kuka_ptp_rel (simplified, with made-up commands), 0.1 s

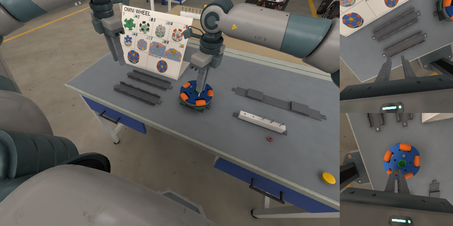R joints 96 1 -89 86 -84 92 -167, 564 117 125, 1 0 -100, 95 -30 1, 8. L joints 113 73 -99 108 100 -100 18, 510 475 184, 0 0 -100, -30 -95 0, 35. Torso joints 608. Base. Camera 122 36 525, 54 27 -80, 45 -89 0

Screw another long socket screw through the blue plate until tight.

R: PTP_REL {A1 -0.15, A2 0.01, A3 -0.11, A4 0.05, A5 -0.14, A6 -0.12, A7 0.03}
R: GRIP(0.3)
